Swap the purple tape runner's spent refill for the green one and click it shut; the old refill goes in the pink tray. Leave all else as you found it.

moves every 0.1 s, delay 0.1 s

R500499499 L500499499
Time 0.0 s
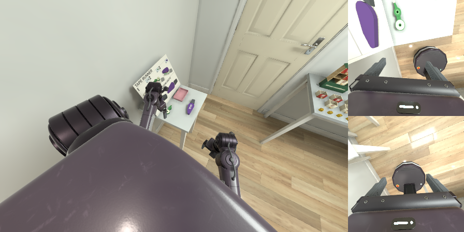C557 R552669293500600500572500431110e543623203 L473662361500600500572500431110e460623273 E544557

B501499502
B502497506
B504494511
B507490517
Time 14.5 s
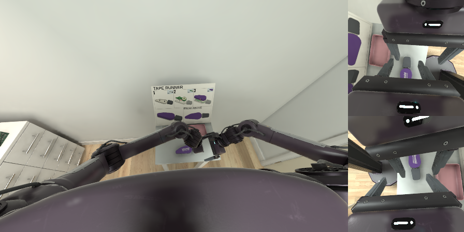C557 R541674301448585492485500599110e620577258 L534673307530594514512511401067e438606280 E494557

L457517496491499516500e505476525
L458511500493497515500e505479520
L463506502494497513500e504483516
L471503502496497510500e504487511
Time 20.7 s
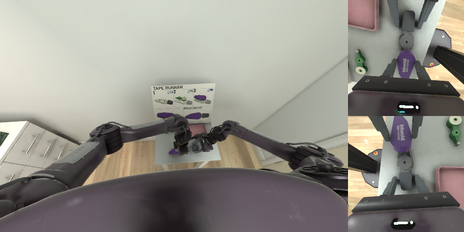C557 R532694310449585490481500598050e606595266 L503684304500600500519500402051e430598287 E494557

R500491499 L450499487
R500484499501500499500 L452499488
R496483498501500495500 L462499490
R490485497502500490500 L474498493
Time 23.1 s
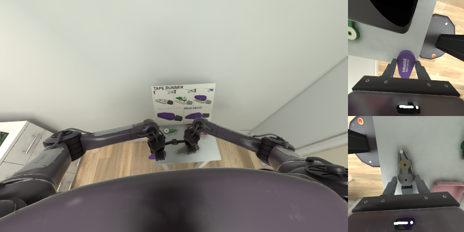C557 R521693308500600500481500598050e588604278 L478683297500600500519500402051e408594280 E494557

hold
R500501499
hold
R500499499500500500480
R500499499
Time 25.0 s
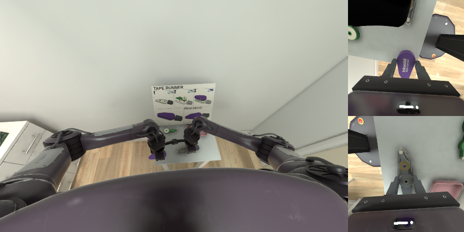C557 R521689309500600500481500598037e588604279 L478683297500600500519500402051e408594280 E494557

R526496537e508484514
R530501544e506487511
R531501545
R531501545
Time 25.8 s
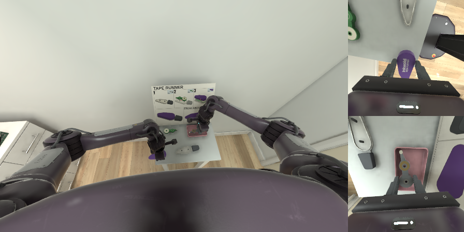C557 R543686341500600499481501598037e591593289 L478683297500600500519500402051e408594280 E494557

hold
hold
hold
hold
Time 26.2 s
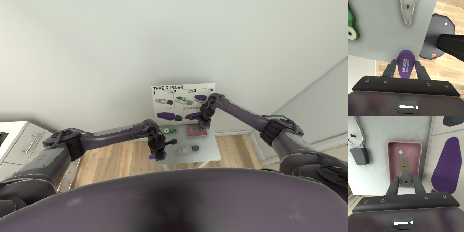C557 R545686344500600500481500598037e590592290 L478683297500600500519500402051e408594280 E494557

hold
R500505498 L503504499499500502500
R499510497 L507508498499500504500
R499513497500501500500 L510510497499500506500e526501514
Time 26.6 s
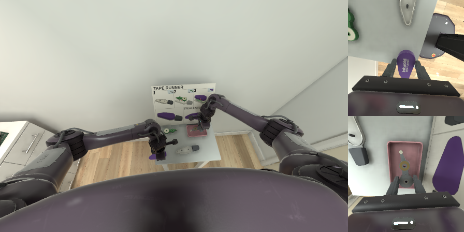C557 R546689343500600499481501598037e590593290 L479685297497600499519499402051e412595282 E494557

R499513498 L510510497499500507500e530496518
R499511498 L509511498499500506500e529495516
R499507498 L507511498499500505500e525496512
R499503498 L503509498e516498507
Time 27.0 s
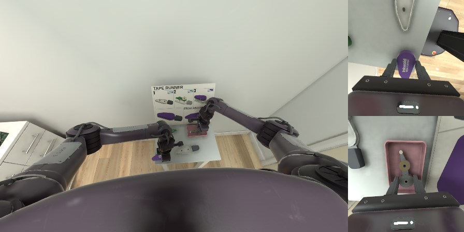C557 R545694343500600499482501598037e588595290 L483690296488599497519499402051e424594288 E494557

R499500498500500500510 L500507498500500501511
R499499498500500500509
hold
hold
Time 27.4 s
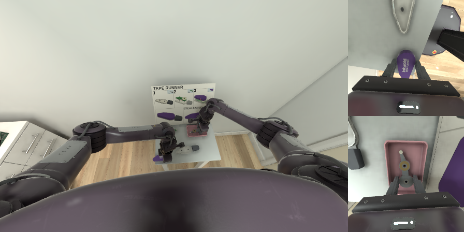C557 R545694343500600499482501598045e588595290 L483692296487599497519500402055e425594288 E494557

hold
hold
hold
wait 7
R499493499 L499500499500500498500
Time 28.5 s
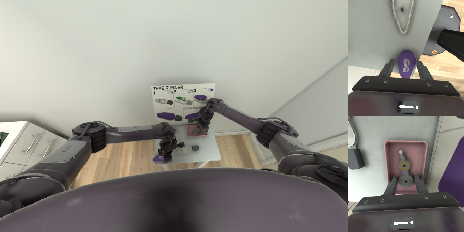C557 R545694343500600499482501598046e588595290 L483692296487599497519500402062e425594288 E494557

R499487499 L499501499501500497500
R499482499 L499501498501501496500
R499480498500498499504 L499501498501501495500
R497483499500493499500 L499501498501500495500
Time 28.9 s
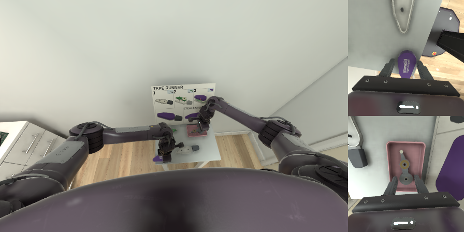C557 R545690343500600499482501598046e590593290 L483693296491600498518500402062e422594287 E494557

R493489499500486500500 L499501499501500496500
R488495497500476500500 L499501499501500496500
R483498497500467500500 L499502499501500496500
R476499497500460500500 L499505498501500497500
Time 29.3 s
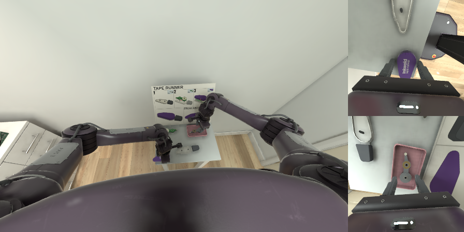C557 R541685342501600500455501589050e589591292 L483693296498600499518500402062e416594285 E494557

R472499496500457500500 L499507499501500498476
R470499496500455500500 L499505499
R470499496500455500500
R470499497500455500500
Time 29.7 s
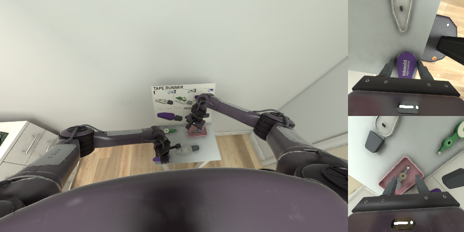C557 R529685341501600500409501542050e582590298 L483696296500600500518500402062e416594285 E494557

R470499497500455500500
R470499498500455500500
R470499499500455500500
R469499499500455501500
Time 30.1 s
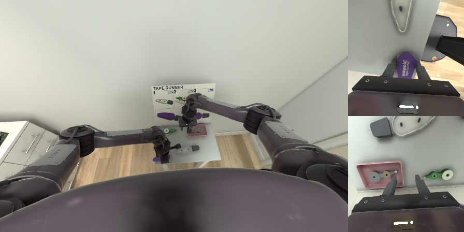C557 R516685341501600500403501475050e572587304 L483696295500600500518500402052e416594284 E494557

R469499499500455501500
R470499499500455500500
R470499500500454500500
R470500500500455500500
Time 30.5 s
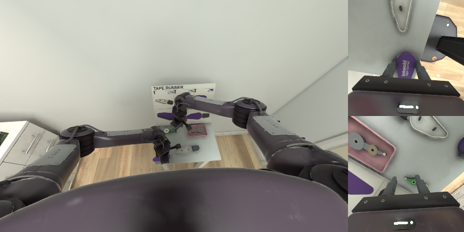C557 R505685341500600500434500425050e563585307 L483696295500600500518500402052e416594284 E494557

R470501501500458501500
R472501501500465501500
R477501501500473500500
R482501501500483500500
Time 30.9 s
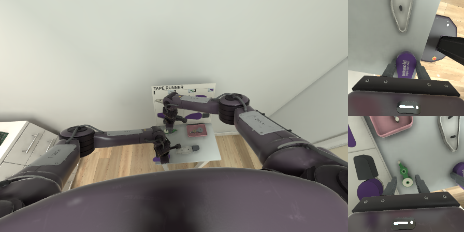C557 R490686342500600500496500400050e545581309 L484696295500600500518500402052e416594284 E494557

R487501500500492500500
R493501499
hold
R501500499
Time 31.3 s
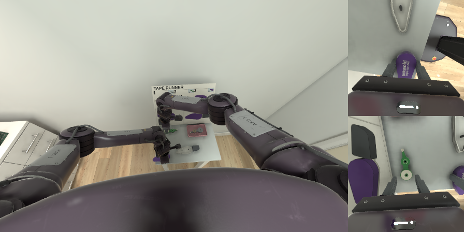C557 R486686342500600500507500400050e540581308 L484696295500600500518500402052e416594284 E494557

hold
hold
R500499498
hold
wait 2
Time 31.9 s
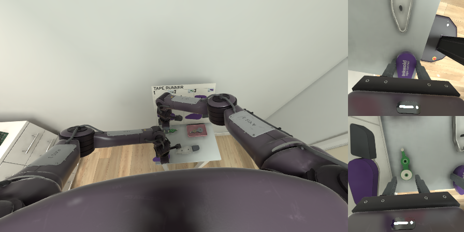C557 R485687342500600500507500400050e540581308 L484696295500600500518500402052e416594284 E494557

hold
R502499499
L502499499
R502499499
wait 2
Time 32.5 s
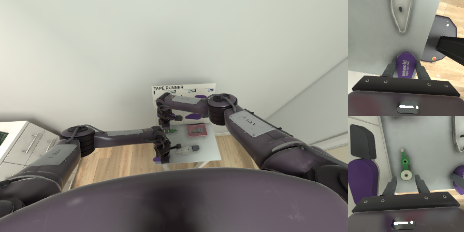C557 R486687342500600500507500400050e540581308 L484696295500600500518500402052e417595285 E494557

hold
L490500497
R501500499 L477500495
R501505498 L463499492
R502511497 L454499490
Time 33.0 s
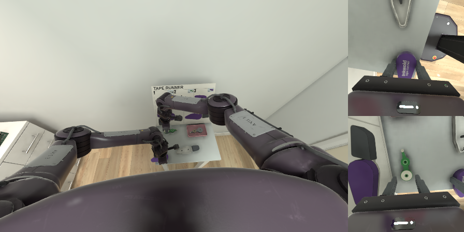C557 R486687343500600500507500400050e540581308 L477696294500600500518500402052e408592281 E494557

R502514498 L460500492500499500500
R502514499 L473500494e480489492
R503512499 L487499496
R502508499 L497499499
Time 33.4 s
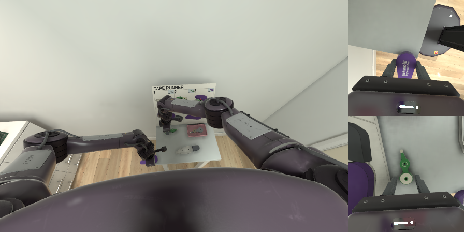C557 R487694342501600499507499400050e538584306 L462696291500600500519500402052e398588277 E494557

R502503499
hold
hold
R501499498501500500480
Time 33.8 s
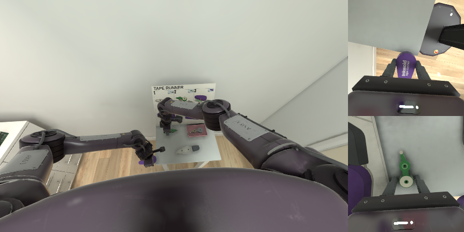C557 R487695342500600500507499400050e536585305 L462696291500600500519500402052e398588277 E494557

R501499499
hold
hold
hold
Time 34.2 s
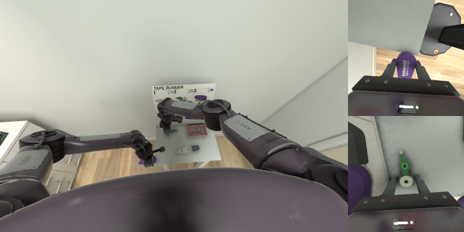C557 R487695342500600500507500400039e537585305 L462696291500600500519500402052e398588277 E494557

hold
hold
R501499498500500501492
hold
hold
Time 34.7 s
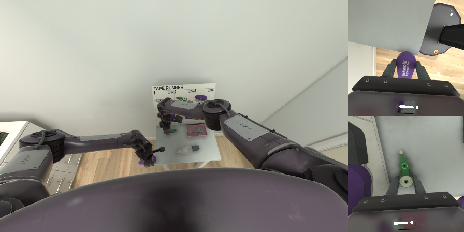C557 R487695342500600500507500400037e537585305 L462696291500600500519500402052e398588277 E494557

hold
R501494499
R501488499
R502482499
